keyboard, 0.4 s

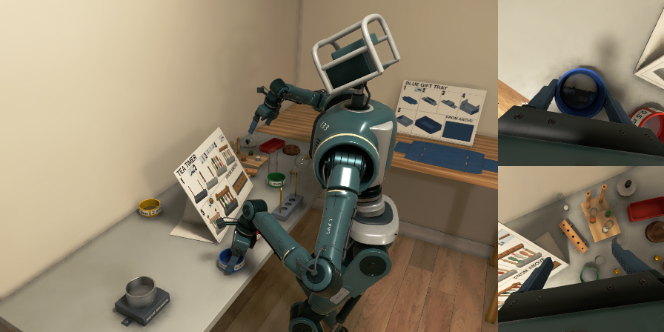R 44 651 1621, -35 89 29, 62 -1 78, 110. L -60 872 1026, -37 93 3, 8 0 100, 81. Base. Camera 898, 0 46 89, 100 0 0

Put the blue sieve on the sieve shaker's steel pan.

L> a3 r17 s3 x11
